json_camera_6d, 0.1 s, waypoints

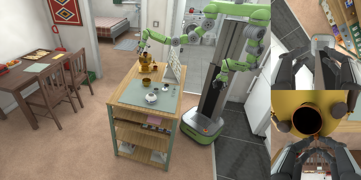R 43 -422 1807, -32 71 63, -28 57 -78, 10, tips 19 -11 146, 18 14 146, -18 5 145, -18 -6 145. L 778 -19 1477, 2 81 58, -63 -44 63, 40, tips 18 28 146, 18 -28 146, -18 -28 146, -18 28 146. Base. Camera 1794, -2 -81 -58
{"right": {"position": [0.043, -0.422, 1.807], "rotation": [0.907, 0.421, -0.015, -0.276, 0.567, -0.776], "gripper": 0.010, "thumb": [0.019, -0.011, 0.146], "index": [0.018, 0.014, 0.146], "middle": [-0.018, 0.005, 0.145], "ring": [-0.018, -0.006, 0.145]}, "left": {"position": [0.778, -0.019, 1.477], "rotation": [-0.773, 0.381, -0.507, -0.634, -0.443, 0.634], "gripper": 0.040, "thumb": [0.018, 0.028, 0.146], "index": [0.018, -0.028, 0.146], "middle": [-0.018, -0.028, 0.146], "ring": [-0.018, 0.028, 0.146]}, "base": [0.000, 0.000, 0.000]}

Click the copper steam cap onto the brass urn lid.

{"right": {"position": [0.043, -0.422, 1.807], "rotation": [0.907, 0.422, -0.014, -0.276, 0.567, -0.776], "gripper": 0.000, "thumb": [0.018, -0.011, 0.146], "index": [0.018, 0.013, 0.146], "middle": [-0.018, 0.004, 0.145], "ring": [-0.018, -0.005, 0.145]}, "left": {"position": [0.778, -0.019, 1.477], "rotation": [-0.773, 0.376, -0.510, -0.634, -0.438, 0.637], "gripper": 0.040, "thumb": [0.018, 0.028, 0.146], "index": [0.018, -0.028, 0.147], "middle": [-0.018, -0.028, 0.147], "ring": [-0.018, 0.028, 0.147]}, "base": [0.000, 0.000, 0.000]}
